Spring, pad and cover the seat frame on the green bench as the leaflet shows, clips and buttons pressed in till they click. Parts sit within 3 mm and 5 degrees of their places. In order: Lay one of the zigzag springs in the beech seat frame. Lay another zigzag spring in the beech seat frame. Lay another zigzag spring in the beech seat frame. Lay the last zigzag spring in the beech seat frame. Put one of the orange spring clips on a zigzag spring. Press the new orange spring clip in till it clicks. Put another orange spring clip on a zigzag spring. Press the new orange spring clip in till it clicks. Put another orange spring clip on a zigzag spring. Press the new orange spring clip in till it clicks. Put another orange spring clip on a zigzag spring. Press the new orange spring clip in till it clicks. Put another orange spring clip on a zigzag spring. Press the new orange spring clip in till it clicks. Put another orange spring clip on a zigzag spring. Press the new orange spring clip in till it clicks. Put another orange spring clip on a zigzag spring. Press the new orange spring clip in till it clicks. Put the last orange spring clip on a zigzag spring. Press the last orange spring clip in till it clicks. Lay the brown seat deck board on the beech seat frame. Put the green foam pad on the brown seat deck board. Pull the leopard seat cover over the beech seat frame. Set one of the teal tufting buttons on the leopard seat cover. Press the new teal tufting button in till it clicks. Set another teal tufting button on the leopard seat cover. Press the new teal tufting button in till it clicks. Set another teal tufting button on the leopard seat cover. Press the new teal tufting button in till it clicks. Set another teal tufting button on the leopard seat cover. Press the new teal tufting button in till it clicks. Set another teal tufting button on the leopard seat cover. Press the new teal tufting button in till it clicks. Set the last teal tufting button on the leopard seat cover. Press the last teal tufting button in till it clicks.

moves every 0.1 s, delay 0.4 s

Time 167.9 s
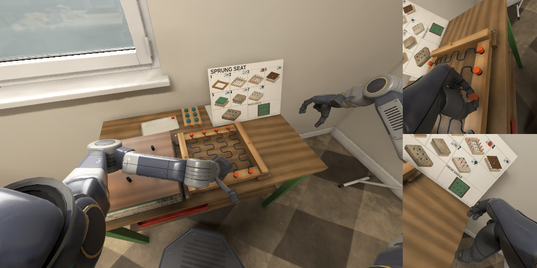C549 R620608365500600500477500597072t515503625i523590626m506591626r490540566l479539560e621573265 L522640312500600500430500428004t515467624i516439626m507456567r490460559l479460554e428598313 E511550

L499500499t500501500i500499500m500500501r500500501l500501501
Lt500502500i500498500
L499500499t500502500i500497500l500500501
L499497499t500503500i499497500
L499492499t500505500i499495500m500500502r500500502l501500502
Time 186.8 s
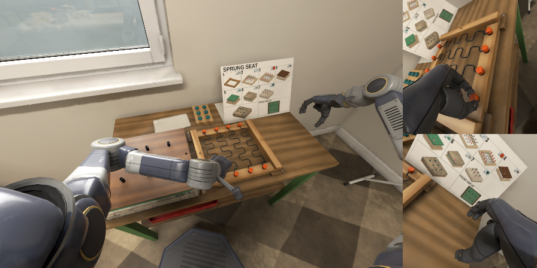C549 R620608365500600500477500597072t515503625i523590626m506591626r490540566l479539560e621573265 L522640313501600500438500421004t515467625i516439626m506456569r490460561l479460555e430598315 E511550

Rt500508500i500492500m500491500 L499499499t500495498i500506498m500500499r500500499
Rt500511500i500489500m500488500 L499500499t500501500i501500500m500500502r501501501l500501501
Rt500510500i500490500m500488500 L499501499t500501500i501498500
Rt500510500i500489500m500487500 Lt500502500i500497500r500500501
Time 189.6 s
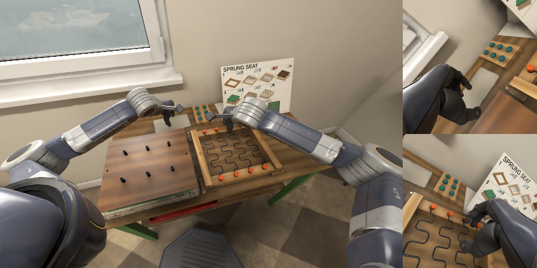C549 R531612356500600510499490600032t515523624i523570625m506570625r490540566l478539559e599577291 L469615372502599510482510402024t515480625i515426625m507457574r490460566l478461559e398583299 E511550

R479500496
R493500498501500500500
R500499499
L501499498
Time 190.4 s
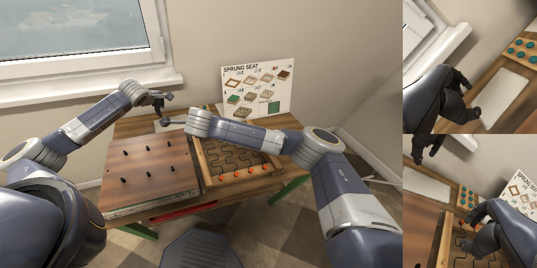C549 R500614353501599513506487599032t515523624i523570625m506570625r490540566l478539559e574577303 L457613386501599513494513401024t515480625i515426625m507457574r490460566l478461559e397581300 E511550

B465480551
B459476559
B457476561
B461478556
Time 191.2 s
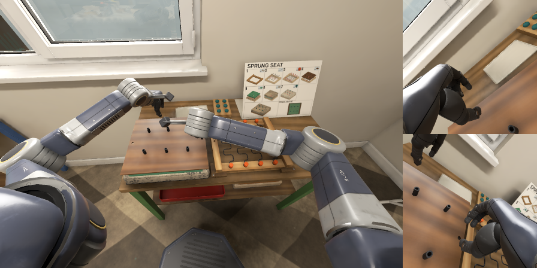C549 R500613353501599513506487599032t515523624i523570625m506570625r490540566l478539559e575577303 L457613385501599514494514401024t515480625i515426625m507457574r490460566l478461559e397581300 E511550

hold
hold
hold
hold
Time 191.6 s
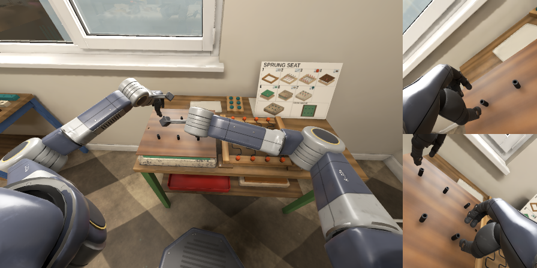C549 R500613354501599513506487599032t515523624i523570625m506570625r490540566l478539559e574577304 L457613386501599514494514401024t515480625i515426625m507457574r490460566l478461559e397581301 E511550

R501499498
hold
hold
Lt500501500i500498501m500500501
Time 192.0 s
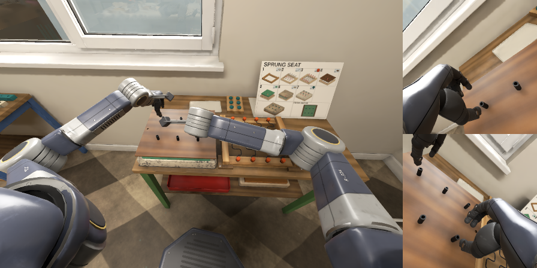C550 R500614353501599513506487599032t515523624i523570625m506570625r490540566l478539559e574577302 L457614385501599513494513401024t515480625i515426625m507457574r490460566l478461559e397581299 E511550

Lt500508501i501491502m499499512
Lt500519501i504482501m498488533
Lt500526499i505474498m499458546
R501499499 Lt500523497i506480498m501445536
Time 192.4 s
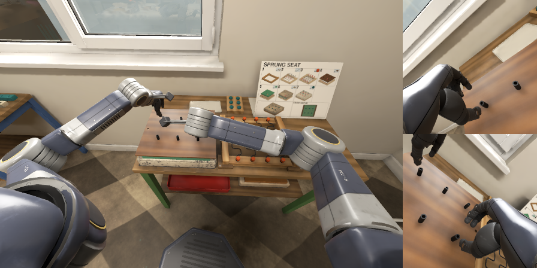C550 R500614353501599513506487599032t515523624i523570625m506570625r490540566l478539559e574577302 L457613385501599513494513401024t515480625i515426625m507457574r490460566l478461559e397581299 E511550

Li505488497m502455516
Li503496499m501474502
hold
hold
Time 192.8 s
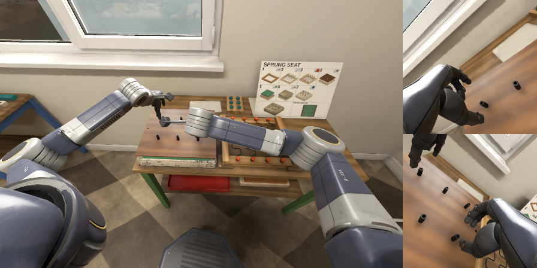C549 R500614353501599513506487599032t515523624i523570625m506570625r490540566l478539559e574577303 L457613385501599513494513401059t515498626i519406627m505443610r490460566l478461559e397581300 E511550

R501500499 Lt500498501i500502501m500501500
R501504499 L501504499t500486501i500513501m500510500
R501509499 L502509500t500484501i500514501m500512500
R501510499 L502510500t500487500i500511500m500512500
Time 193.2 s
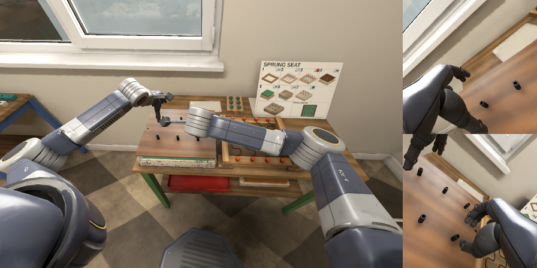C549 R500614353501599513506487599032t515523624i523570625m506570625r490540566l478539559e574577303 L457613385501599513494513401096t515512623i523394624m506395625r490460566l478461559e397581300 E511550

R501509499 L501509499t500489500i500510500m500512500
R501506499 L501506499t500486500i500511500m500512500
R501504499 L501504499t500486500i500511500m500512500
Lt500489500i500511500m500512500
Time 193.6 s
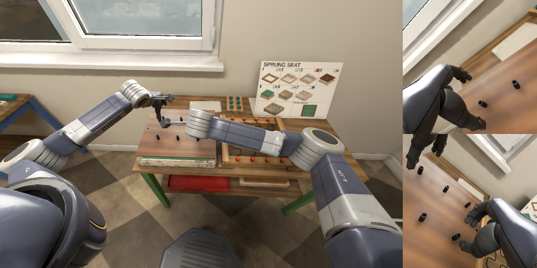C549 R500616353501599513506487599032t515523624i523570625m506570625r490540566l478539559e575578302 L457616386501599513494513401080t515500625i523406626m506403625r490460566l478461559e398582299 E511550

Lt500496500
Lt500498499i500502499m500502499
Lt500499500i500504500m500503500
Lt500497500m500504500
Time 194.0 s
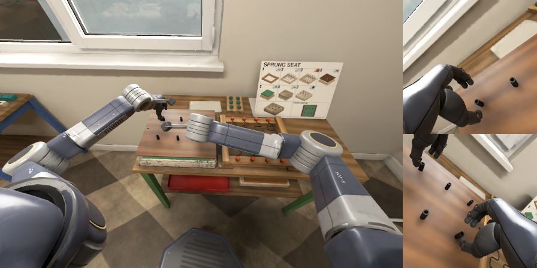C549 R500619353501599513506487599032t515523624i523570625m506570625r490540566l478539559e575580302 L457619386501599513494513401051t515484624i523419626m506418625r490460566l478461559e398585299 E511550

Lt500499500i500502500m500502500
L501499498t500498500i500502500m500502500
L502499498t500497500i500503500
L502499498t500499500i500501500
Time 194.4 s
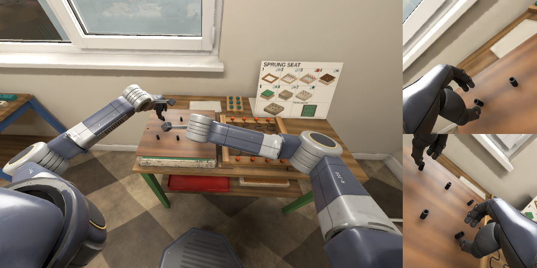C549 R500619353501599513506487599032t515523624i523570625m506570625r490540566l478539559e575580302 L457619386501599513494513401039t515479624i523426625m506425625r490460566l478461559e398585299 E511550

Lt500497500i500502500m500502500
Lt500501500i500499500m501500500
R501500499
R501503499 L500502499499500500500m500499500
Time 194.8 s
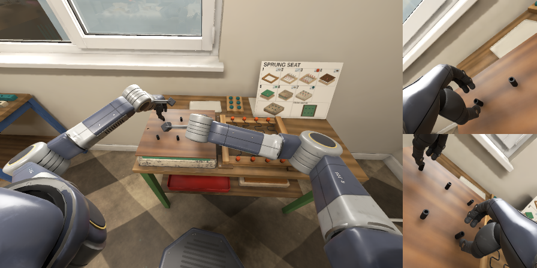C549 R500619353501599513506487599032t515523624i523570625m506570625r490540566l478539559e575580302 L457619386501599513494513401032t515477624i523430626m506429625r490460566l478461559e398585299 E511550

R500508499 L499507499
R499511499500500501500 L499511499
R499512499 L499512499
R501511499 L500510499e501503499
R501508499 L500508499e501501500
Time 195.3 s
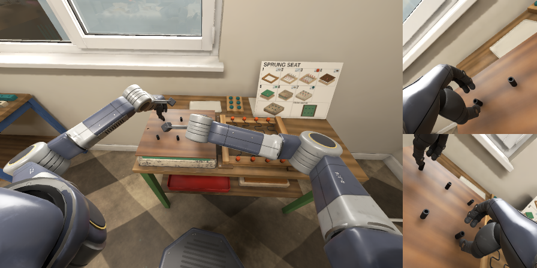C549 R500620353501599513506487599032t515523624i523570625m506570625r490540566l478539559e575580302 L457620385501599513494513401032t515477624i523430626m507429625r490460566l478461559e398585299 E511550

R501505499 L500505499
hold
hold
hold
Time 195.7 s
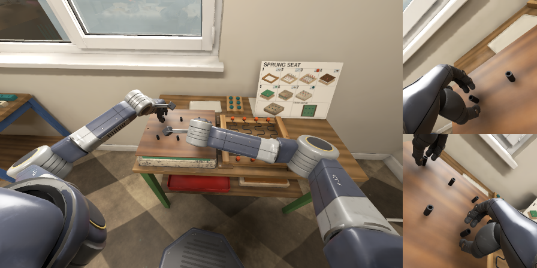C549 R500625353500599513506487599032t515523624i523570625m506570625r490540566l478539559e575583300 L457625385501599512494512401033t515477624i523430626m506429625r490460566l478461559e399587298 E511550

Rt500505500i500496500m500495500 Lt500495500i500505500m500505500
hold
Rt500505500i500496500m500495500 Li500506500m500505500
Rt500504500i500496500m500495500 Lt500496500i500506500m500505500
Rt500504500i500496500m500495500 Li500506500m500505500
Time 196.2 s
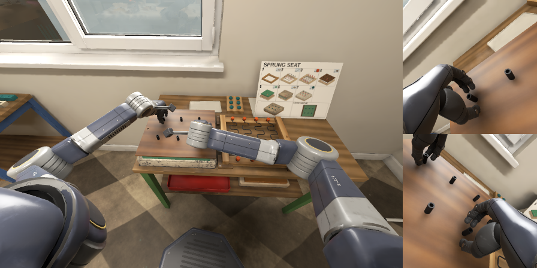C549 R500626353500599513506487599032t515524624i523570625m506570625r490540566l478539559e575584300 L457626386501599512494512401032t515477624i523430626m506429625r490460566l478461559e399588297 E511550

Rt500504500i500496500m500495500 Lt500496500i500506500m500505500
Rt500504500i500496500m500495500 Lt500496500i500506500m500505500
Rt500504500i500496500m500495500 Lt500496500i500506500m500505500
Rt500504500i500496500m500495500 Lt500496500i500506500m500505500
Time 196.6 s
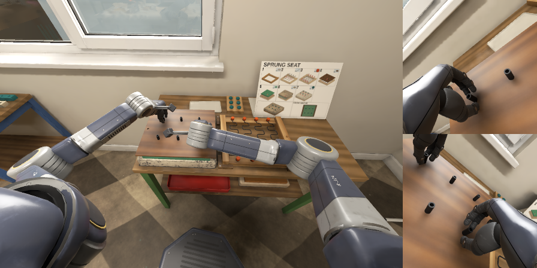C549 R500627353500599513506487599019t515530624i524565625m506563625r490540566l478539559e575584300 L457626386501599512494512401019t515471624i523438626m506437625r490460566l478461559e399588297 E511550

Rt500505500i500496500m500495500 Lt500496500i500506499m500505500
Rt500501500i500496500m501500500 Lt500496500m500500499
Rt500500499i500495500m500501499 Lt500496499m500503498
Ri500497500 Lt501491497i499504499m500506497r500500497l501500498
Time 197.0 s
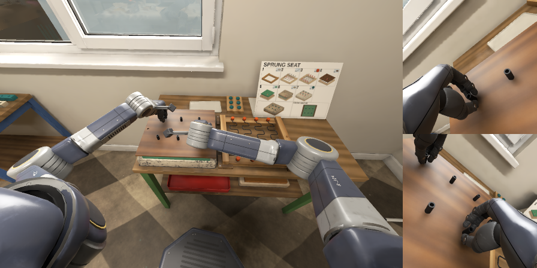C549 R500627353500599513506487599010t515534624i524560625m506558625r490540566l478539559e575584300 L457626386501599512494512401009t515467624i524444626m506442625r490460566l478461559e399588297 E511550

Rt500507498i499499499m500495498r500500499 Lt501491496
Rt501512497i499498498m500492498r500500497l501500497 Lr500500497l501499497
Rm500493498 Lt500491497i499504498m499507497r500500497
R500497498i499496499r500500497 L501496499r500500497l500500498
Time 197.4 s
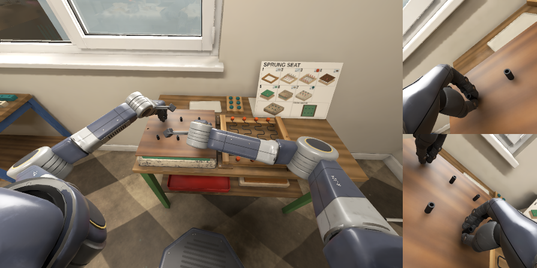C549 R500627353500599513506487599007t515535624i524556626m506557625r490540566l478539559e575584300 L457626386501599512494512401004t515464625i524449625m506443625r490460566l478461559e399588297 E511550

R500492499r500500497l501500497e499493503 L501492499i499503499r500500497l500500498
R509489499i499495498r500500497 L509489499
R524489498t500511496m499494497r500500497 L524488498r500499497l500499498
R538491498t500512496i499494498r500500497l500500498 L538491498e519495524
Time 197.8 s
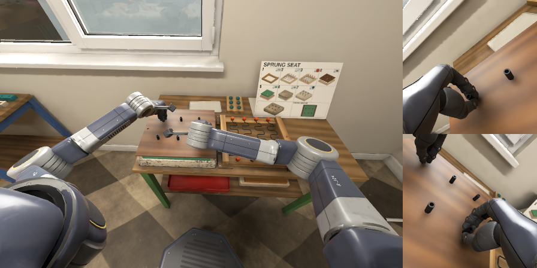C549 R500627353500599513506487599004t516537624i524556625m507555626r490540563l479539557e575584300 L457626386501599512494512401001t516464624i524451625m506444625r490460562l479460556e399588297 E511550

R548495499t500513496m499493497 L548495498i500502499m500507497l500499498e525495528
R552498499t501514496r500501498l500501498 L552498498t500489497m500508497r499499498l500499498e531498529
R552499498 L552498498t500488496i499503499m500509496e534498528
R551500497t501513495r500501499 L552498498t500487496m499510495r499499499e537497527
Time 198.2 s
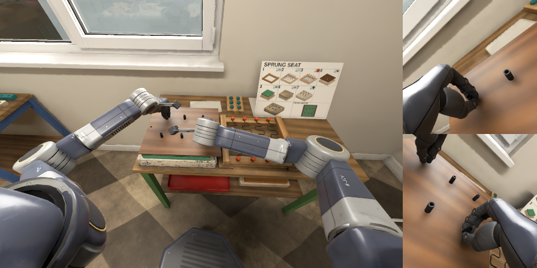C550 R507623353500599513506487599003t516538624i524556625m506555625r490540560l479539554e580582299 L464622385501599512494512401001t516463624i523451625m506444625r491459558l479460553e401586300 E511550

R552499498t501513495m500493496r499501499l500501499e537499469 L552498498r500498499e540497525
R552499498e534497467 L552499498e542496523
R552499498e530497466 L552499498e544495520
R552499499r500501499l500501499e527497465 L552499498e546495516
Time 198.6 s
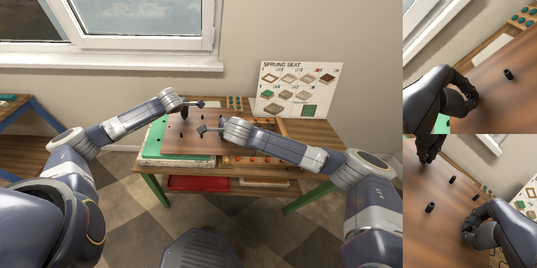C550 R529622352500599513506487599001t516539624i524556625m505555626r491541558l479540552e598583289 L486622385501599512494512401000t516463624i524451625m507444626r490458556l478458551e413585312 E511550

R552499499e523496465 L552499498e548494513
R551499498e520495466 L551498499e549493510
R551499498e517495468 L551498498e550492507
R550500499e513495471 L549500498e550492503
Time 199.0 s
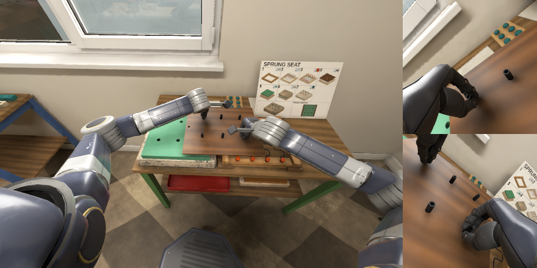C550 R552622351500599513506487599001t516539624i524556625m506554625r490541557l478541551e613582273 L509622384501599512494512401000t516462624i523452625m506444626r490457556l478458551e431583322 E511550

R547501499e510495475 L547500499501500500500e549493499
R539504498e507497480 L539504499e542497495
R527509498e503501487 L527509498e531498495
R515511499 L515512499t499488495i500501499m500511494e519501495
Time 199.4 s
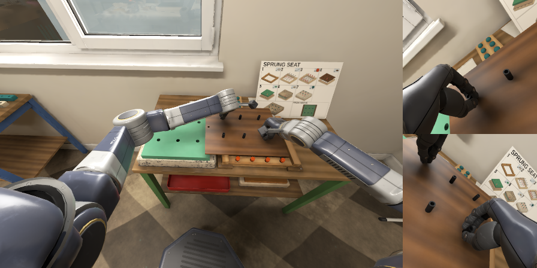C550 R576623351500599513506487599001t516539624i524556625m506554625r490542556l478542551e622580257 L533622383500599512494512401000t516462624i523452625m506444626r490457556l478458551e452580326 E511550

R505512499 L505512499
R500509499500501499500 L500509499
R499504499 L498504499
R499500499500500500500
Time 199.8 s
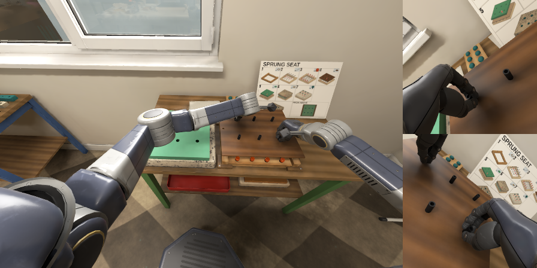C549 R591626350500599513506487599001t516539624i524556625m506554625r490542556l478542551e625579247 L548626383500599512494512401000t516462624i523452625m506444626r490457556l478458551e470578325 E511550

R499498499
hold
hold
Li499500500
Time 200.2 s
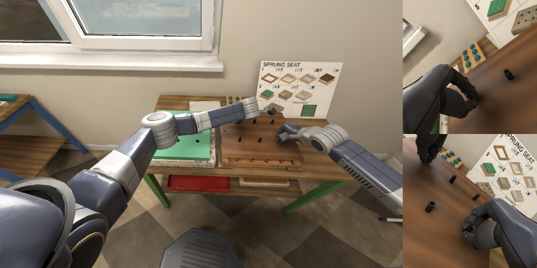C550 R592630350501599513507487599001t516539624i524556625m506554625r490542556l478542551e625582246 L549630383500599513494513401000t516462624i523452624m507444626r490457556l478458551e472580323 E511550

R497498500 L497498499
hold
hold
hold
R499499497500501500500 L500499498500501500500
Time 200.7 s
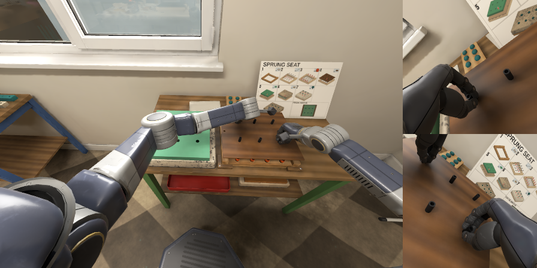C549 R592630350500599513506487599001t516539624i524556625m506554625r490542556l478542551e625581246 L549630383500599513494513401000t516462624i523452624m507444626r490457556l478458551e472580323 E511550

R499499495501501499500 L500500498500501499500
R498501496501501499500 L500501498
R498503498 L499503499
R499504499 L499504499
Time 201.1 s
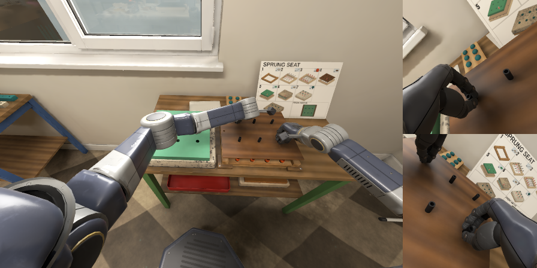C550 R592630350500599513507487599001t516539624i524556625m506554625r490542556l478542551e624581246 L549629383500599513494513401000t516462623i523451625m507444626r490457556l478458551e471580324 E511550

R499505499 L499505499t498488496i500501500
R499505499 L498505499
R499504499 L498504499
R499504499 L499504499m499512494
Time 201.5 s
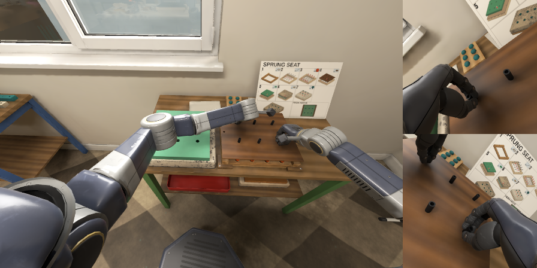C549 R592631349501599514508486599001t516539624i524556625m506554625r490542556l478542551e624583245 L549631383501599513493513401000t516462623i523451625m507444626r490457556l478458551e471581323 E511550

R499503499 L499504499
R499503499 L499503499
R498502499 L499502499
R498501499
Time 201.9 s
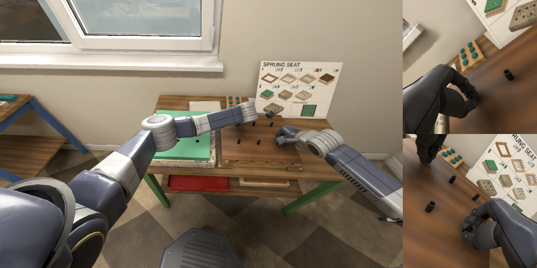C549 R592633349501599513508487599001t516539624i524556625m506554625r490542556l478542551e624585245 L549633383501599513493513401000t515463624i523451625m507444626r490457556l478458551e471582323 E511550

L498501499
hold
hold
Rt500510496i499496498m500495497r500501500l500500501 Lt499494498m499506497
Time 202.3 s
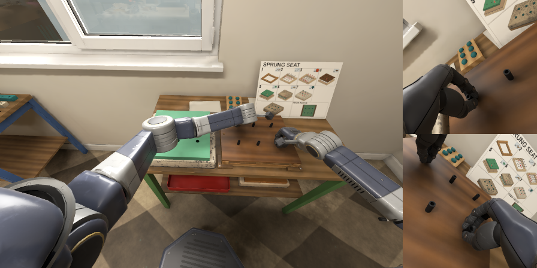C549 R592635349501599514508486599001t516539624i524556625m506554625r490542556l478542551e623586245 L549635383501599513493513401000t515463624i523451625m507444626r490457556l478458551e472583323 E511550

R499499500t500500499i499503499m501504499r500500503 L499500499t500499500i500501500m500501500
Rt499488500i501511500m501513500r500498508l501498505 Lt500502500i500498500m500499500
Rt499484501i501513501m501515501l501497507 Lt500503500i500497500m500497500
Rt499485501i500511501m500513501r500499503 Lt500504499i500495500m500496499
Ri499505500m500505500r500500502l500499504 Lt500508500i500487500m500493499r500501502l500501501
Rt500493501r500500502 Lt500512501i501479500m500489500r500504503l500501503
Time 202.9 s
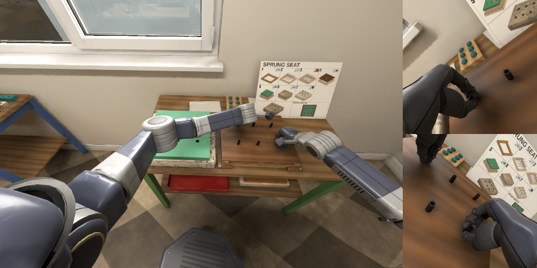C549 R592635349501599513508487599004t516538624i524558625m506557624r490542558l478542552e623586245 L549635383501599513493513401002t515464624i523451625m507443626r490457556l478458551e472583323 E511550

R499499499 L499497499t500508501i500484500r500501505l500501503
R499495499t500495500r500500502 L499494499t500505500i500492500m499495500r500501504l501501506
R499490499t500496500r500500501 L499490500i500499500r500499505
R499484499t500501500e504489503 L498484500r500501505l500500503
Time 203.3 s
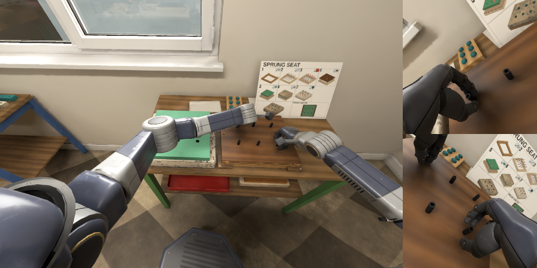C549 R592635350501599514508486599030t515525624i524570626m506571625r490540563l479539558e623586245 L549635383501599513493513401012t515468624i523445625m507438625r490457556l478459551e472583323 E511550

R498480499t500503500 L497480499l500500502
R492478501 L489478498r500500502e489492505
R486479504499500501500 L478478498500500499500r500500501e478493507
R476486507498501502500 L463486498499499499500l501501501e465499506
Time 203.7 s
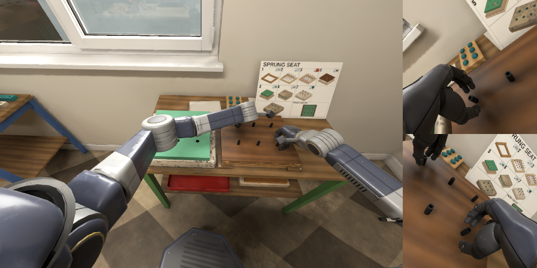C549 R592632349501599513508487599036t515520624i524571625m507571625r490540566l479539559e623585245 L549632383501599513493513401032t515477624i524429625m506430625r490459563l479460558e472582323 E511550

R468494510 L452496498498498498500e455507502
R464499511499501502500 L447500497498498498500e451510498
R465500511499501502500 L447499497498499498500e452510494
R466499510498501502500 L448499497498499498500e454508491
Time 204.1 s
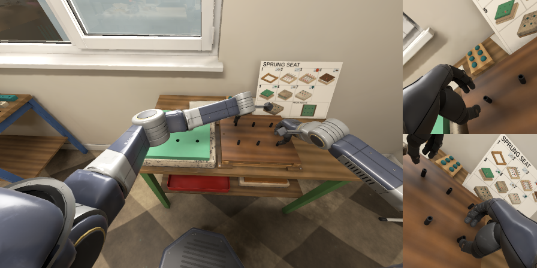C549 R587623351500599513508487599033t515523624i524571625m507571625r490540566l479539559e625579249 L542623383502599513493513401032t515477624i524430625m506430625r490460566l478460559e465579326 E511550

R466499510498502502500 L448499497498498498500e455507488
R466499510499502502500 L448500497498498498500e457506485
R466499511499501502500 L448500497497498499500
R465499511499501503500 L448499497498499499500
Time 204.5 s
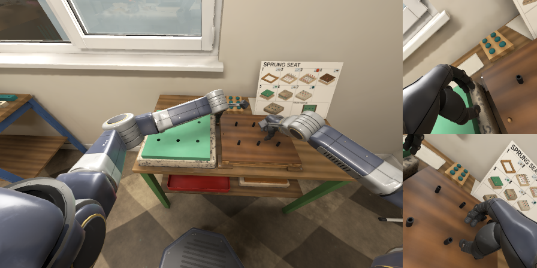C549 R572623356497599510510490599033t515523624i524571625m507571625r490540566l479539559e621580261 L520623382505599510496510401032t515477624i524430625m506430625r490460566l479461560e444583325 E511550

R466499510499501503500e479499526 L448499497498499498500
R466499510499501502500e479496525 L448499497498498498500
R466499510499501502500e477498524 L448499497498498498500
R467499510499501502500e475499523 L449500497498498498500
